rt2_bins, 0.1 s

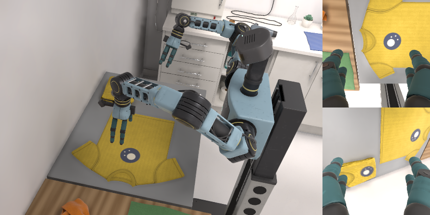R 422 -357 261, 22 41 -89, 0 91 42, 112, tips 19 -66 131, 19 66 131, -19 66 131, -19 -66 131. L 509 155 244, 0 0 -100, 0 -100 0, 112, tips 19 66 131, 19 -66 131, -19 -66 131, -19 66 131. Base. Camera 274 1063 1152, 8 -76 -64, -98 -18 10

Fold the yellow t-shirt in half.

0 137 138 113 136 123 146 0 128 128 128 128 128 128 128 128 128 128 128 128 128 128 128 128 128 128 0 128 128 128 128 128 128 128 128 128 128 128 128 128 128 128
